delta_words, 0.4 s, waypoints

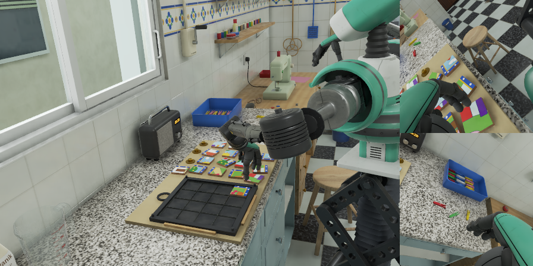R 506 306 1484, 0 100 0, -73 0 68, 96, tips 15 -12 123, 21 106 124, 4 106 125, -13 107 122, -28 104 102. L 132 578 1105, 0 100 0, -50 0 -87, 63, tips 15 -8 124, 24 -86 125, 7 -86 125, -10 -40 66, -22 -39 59. Base. Camera 638, -3 36 93, 100 8 0

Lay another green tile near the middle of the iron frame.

R right 0 L right 15 down 10 away 19 cw 2 open 1t500500500i500500500m500501500r500500499l500500500 B500500500
